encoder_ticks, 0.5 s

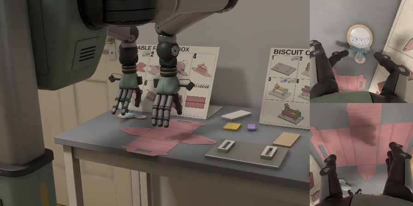R joints 92 21 -112 88 -70 2 -20, 546 -109 828, -1 -1 -100, -100 5 1, 126, tips 0 -75 145, 23 74 147, 0 74 147, -23 74 147. L joints 88 1 -129 41 -60 27 -45, 682 122 800, 1 0 -100, 100 -5 1, 61, tips 0 40 138, 23 -98 134, 0 -39 140, -23 -99 132. Torso joints 729. Base. Camera -685 -665 1261, 86 43 -27, 44 -90 -4
3089,2286,778,3044,1257,2075,1819,126,0,-75,145,23,74,147,0,74,147,-23,74,147,3053,2060,580,2512,1363,2354,1535,61,0,40,138,23,-98,134,0,-39,140,-23,-99,132,729,0,0,2048

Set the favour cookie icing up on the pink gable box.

3069,2286,774,3037,1274,2057,1814,126,0,-75,145,23,74,147,0,74,147,-23,74,147,3050,2059,579,2508,1364,2356,1534,61,0,41,138,23,-102,129,0,-39,140,-23,-103,129,730,0,0,2048
